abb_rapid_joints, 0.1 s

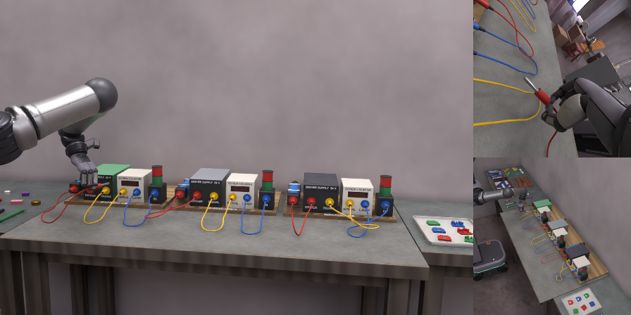R joints 115 36 50 97 109 101 1, 436 -200 89, 0 0 -100, -65 -76 0, 0, tips 15 31 90, 16 44 92, 6 38 52, -8 36 47. Torso joints 710. Base. Camera -898 -839 469, 97 14 -19, 15 -99 1
MoveAbsJ [114.7,35.6,49.7,97.1,109.0,100.8,0.8], vmax, fine, tool0;
g_MoveTo 0.0;
Set_thumb [14.5,30.8,90.0];
Set_index [15.9,43.5,91.6];
Set_middle [5.5,38.1,52.3];
Set_ring [-8.5,35.8,46.9];
Set_torso [709.5];
Set_base [0.0,0.0,0.0];

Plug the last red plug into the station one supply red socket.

MoveAbsJ [111.4,25.1,51.5,95.3,99.6,96.5,-13.0], vmax, fine, tool0;
Set_thumb [16.5,42.6,83.3];
Set_index [18.9,31.6,83.7];
Set_middle [5.5,38.2,52.2];
Set_ring [-8.5,35.8,46.8];
